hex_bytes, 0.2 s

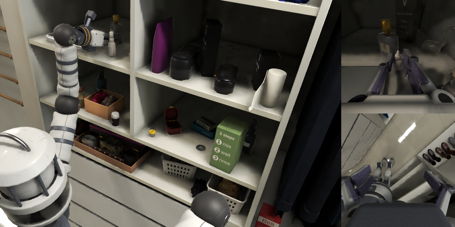R 103 632 329, 0 100 0, 29 0 -96, 120. L -200 333 1053, 46 26 85, 88 0 -48, 24. Camera 1786, 4 53 85, 100 -8 0

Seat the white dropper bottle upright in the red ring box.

80080080080080080000084A8277757398967E1D30
